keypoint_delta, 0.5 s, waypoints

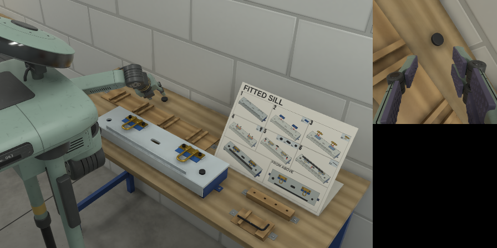R -127 884 1444, 24 71 66, 88 -45 16, 48. Base. Camera 976, 0 59 81, 100 -1 0

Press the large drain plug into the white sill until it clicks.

R513495532488520468490531478 B500500500
